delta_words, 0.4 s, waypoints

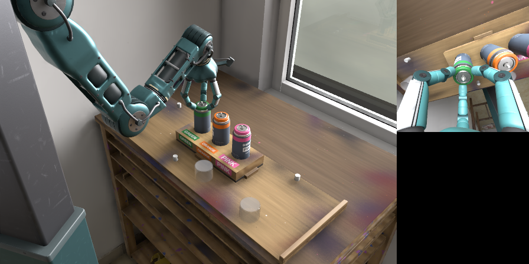R -2 626 1004, 0 100 0, -14 0 -99, 37, tips 0 -26 151, 24 14 151, -24 14 151. Base. Camera 769, -1 59 81, 100 2 0

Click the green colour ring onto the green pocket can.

R up 4 near 1 tipaway 0 open 6t500495500i504502500m496502500 B500500500
